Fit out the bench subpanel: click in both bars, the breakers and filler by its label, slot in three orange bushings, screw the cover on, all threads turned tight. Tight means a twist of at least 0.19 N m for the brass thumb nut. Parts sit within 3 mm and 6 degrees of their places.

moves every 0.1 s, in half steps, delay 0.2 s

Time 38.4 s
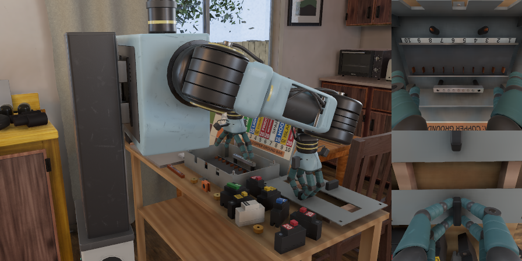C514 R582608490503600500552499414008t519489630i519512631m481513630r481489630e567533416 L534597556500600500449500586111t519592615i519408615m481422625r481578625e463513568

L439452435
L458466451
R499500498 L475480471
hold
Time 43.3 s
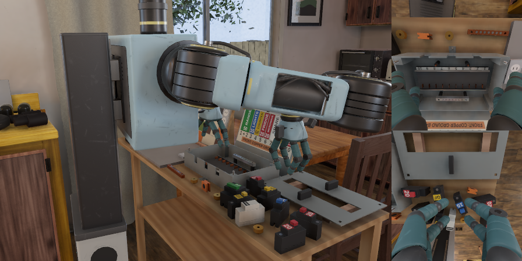C514 R563581477501600500552500415027t519478631i519522631m481522631r481478631e571522399 L511584552500600500448500585111t519592615i519408615m481422625r481578625e442511576

B490559504
B490562505
B490562505
B490561505
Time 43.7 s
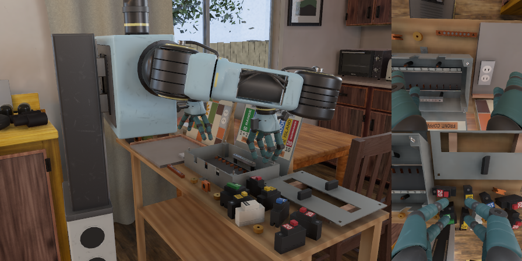C514 R548581503501600500554500416027t519478631i519522631m481522631r481478631e555522427 L494584577500600500447500585111t519592615i519408615m481422625r481578625e424511602

B490559505
B490555504
B491550504
B493544504
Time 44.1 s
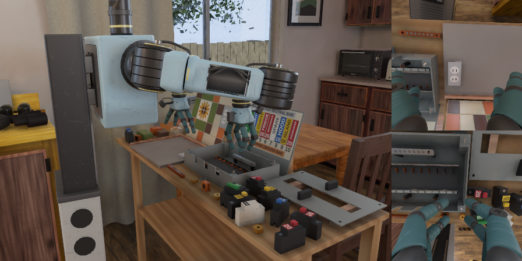C514 R533581527501600500555499416027t519478631i519522631m481522631r481478631e542522450 L479584600500600500446500584111t519592615i519408615m481422625r481578625e409511623

B494536503
B495527502
B497518501
B499509501
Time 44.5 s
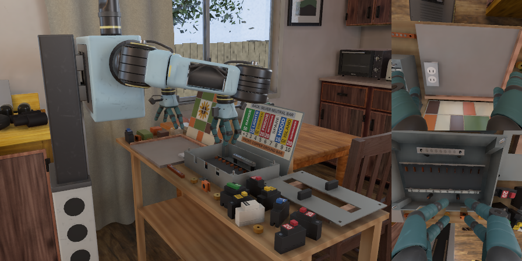C514 R524581542501600500556499417027t519478631i519522631m481522631r481478631e533522465 L469585614500600500445500583111t519592615i519408615m481422625r481578625e399511637

hold
hold
hold
R497498500
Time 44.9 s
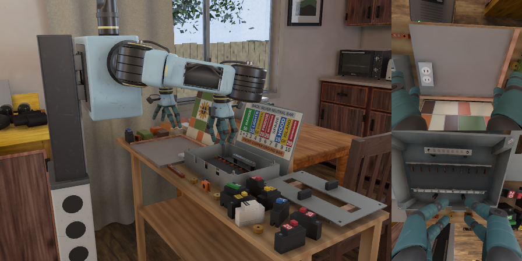C514 R523581543501600500556500417027t519478631i519522631m481522631r481478631e532522467 L468584615500600500445500583111t519592615i519408615m481422625r481578625e397511639

hold
hold
hold
hold
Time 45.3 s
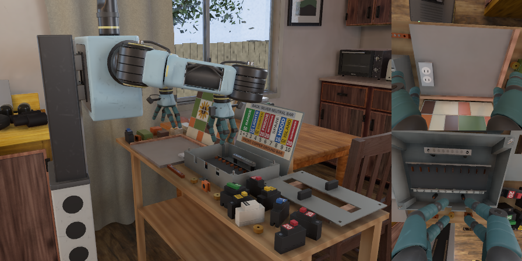C514 R523581543501600500556499417027t519478631i519522631m481522631r481478631e532522467 L467584616500600500445500583111t519592615i519408615m481422625r481578625e397511639

Rt500486500i500512500m500512500r500487500
Rt500469500i500519501
Rt500471501i500519501
Rt500472498i500519500r500495500
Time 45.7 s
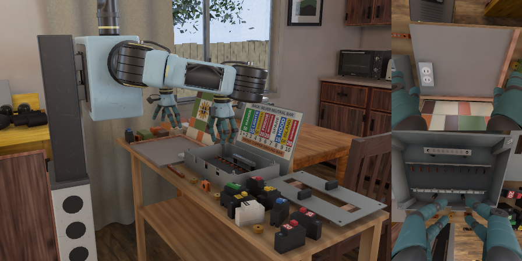C514 R523581543501600500556500417048t519466632i519530632m481529631r481471631e532522467 L468584615500600500445500583111t519592615i519408615m481422625r481578625e397511639

Rt500472493i500520498
Rt500473491i500520497
Rt500478491i500519495
Rt500484492i500519494
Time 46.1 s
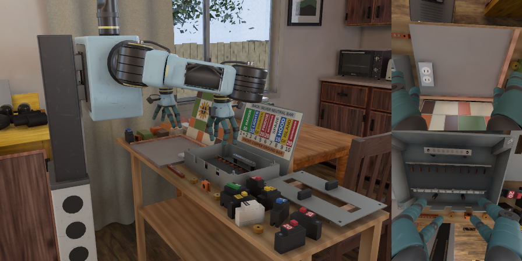C514 R523581543501600500556500417107t519429627i519552631m481533631r481466631e532522467 L468584615500600500445500583111t519592615i519408615m481422625r481578625e397511639

Rt500487492i500515495
Rt500490493
Rt500494496i500508498
Ri500507498
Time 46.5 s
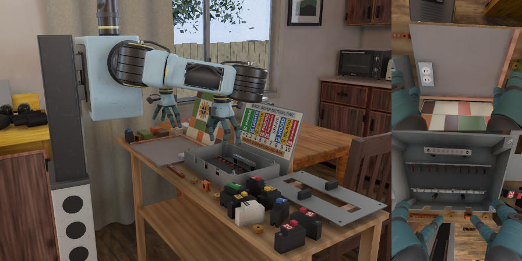C514 R523581543501600500556500417112t519411617i519571626m481533631r481466631e532522467 L468584615500600500445500583111t519592615i519408615m481422625r481578625e397511639

Ri500506498
Ri500507497
R499500496500502500500i500506497 L499500496500504500500
R502502479502512499500i500506497 L505502479500528500500
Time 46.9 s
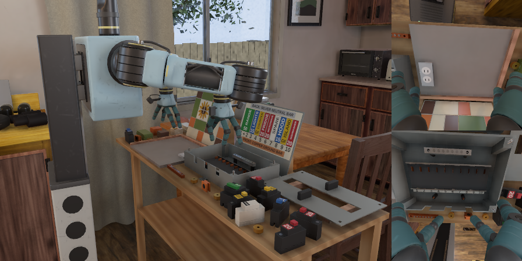C514 R523581543501600500556500417112t519408615i519578623m481533631r481466631e532522467 L468584615500600500445500583111t519592615i519408615m481422625r481578625e397511639

R505506455504530495500i500506497 L510506459500558503500
R512514417505558489500i500505497 L516510440500594503500
R518520384504586485500i500505497 L521512426499620506500
R520524360504606482500i500505497 L521514419500636507500
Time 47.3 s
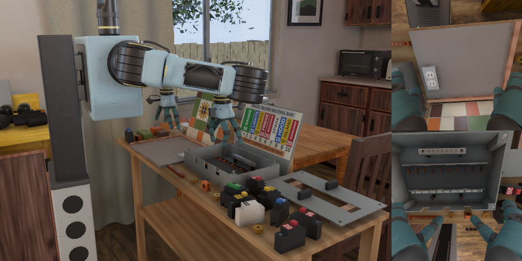C514 R524582538503600501544500410112t519408615i519585620m481533631r481466631e532522461 L469585611499600500467500595111t519592615i519408615m481422625r481578625e401512640

R522526349502618479500 L522514418502642506500e599502508
R521528344498622480500i500504497 L522514418502642506500e601500504
R523530346495622479500i500503498 L521514419502644506500e610496495
R522534352492616481500 L521514419503644505500
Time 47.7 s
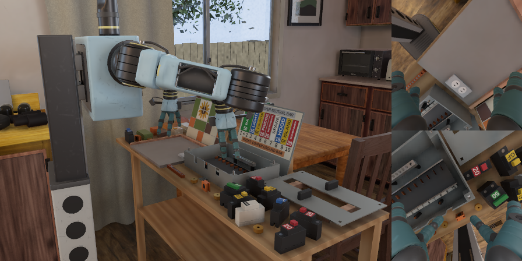C514 R527585518513599499493500400112t519408615i519590617m481533631r481466631e529523446 L472587600496600502533499595111t519592615i519408615m481422625r481578625e412512641

R521536364488606484500 L521514419505644504500
R514536396489576488500 L519516417504644502500
R510534431493546493500 L519516420506644501500e601500469
R504524465 L519516420506644501500
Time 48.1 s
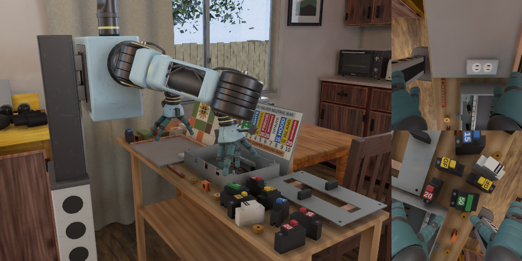C514 R531591493517597484432500426112t519408615i519592615m481534631r481466631e520523427 L476590586497600508594500533111t519592615i519408615m481422625r481578625e433512639

L519518423506644498500
L519522423505644497500
R499500498 L517530424505638497500e576502458
L517552424503616498500e579512449
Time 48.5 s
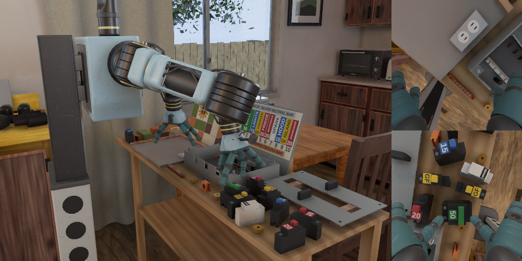C514 R532594489517597481426500433112t519408615i519592615m481534631r481466631e519523425 L480593573505599511590500455111t519592615i519408615m481422625r481578625e448513633

L516570430500588497500e571530444
L512574447500554497500
L507562468
L502540486499510498500
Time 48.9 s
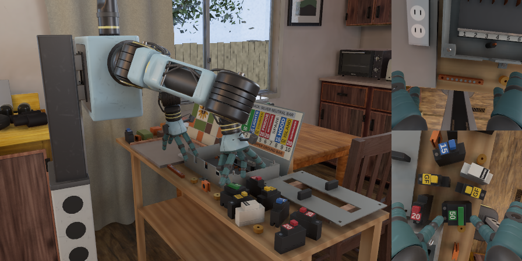C514 R532594489517597481426500433112t519408615i519592615m481534631r481466631e519523425 L483603562511599508553501415111t519592615i519408615m481422625r481578625e460516625

hold
hold
hold
hold
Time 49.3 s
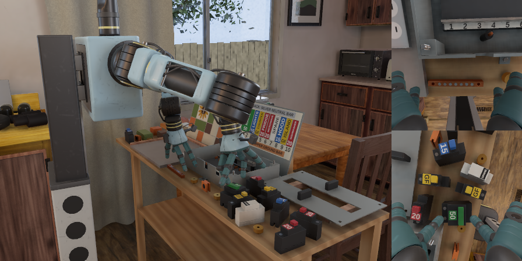C514 R532594489517597481426500433112t519408615i519592615m481534631r481466631e519523425 L483608560512599507549501413111t519592615i519408615m481422625r481578625e462519623

hold
hold
R497498502 L497500502
R495498503 L495500503
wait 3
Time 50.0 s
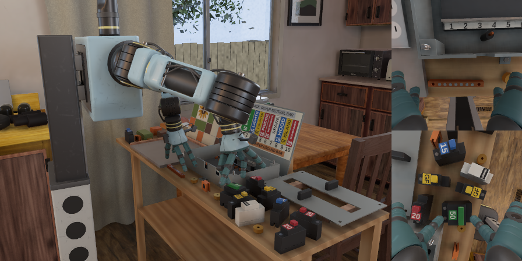C514 R532594489517597481426500433112t519408615i519592615m481534631r481466631e519523425 L483608560512599507549500413111t519592615i519408615m481422625r481578625e462519623

R498500501
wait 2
R497510500 L501512492
R498522497 L506524484
R498532497 L507530485
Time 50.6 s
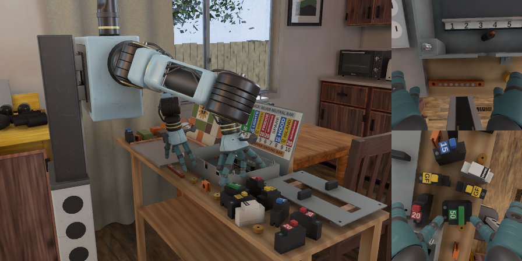C514 R532595489517597481426500433112t519408615i519592615m481534631r481466631e519524425 L483608560512599507549500413111t519592615i519408615m481422625r481578625e462519623

R499534498 L506528488
R497530500 L505522489
R498522501 L505514487
L509512481
